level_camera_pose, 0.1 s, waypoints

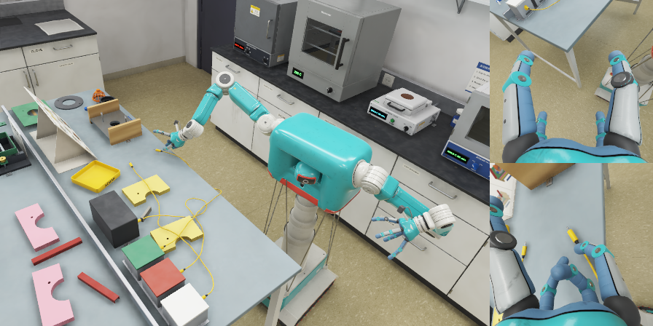R -312 1165 1588, -70 69 18, 67 72 -15, 67, tips 0 -98 105, 15 0 123, 0 -17 79, -15 0 123. L 593 1026 921, -78 62 3, -29 -40 87, 126, tips 0 73 123, 73 0 123, 0 -73 123, -73 0 123. Base. Camera 1214, 5 61 79, 100 -8 0
R422791647430569518567572485067t500500500i500500500m500500500r500500500 L648756480422562503471460587126t500500500i500500500m500500500r500500500 B500500500

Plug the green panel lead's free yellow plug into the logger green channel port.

R420793648429569517567572486066
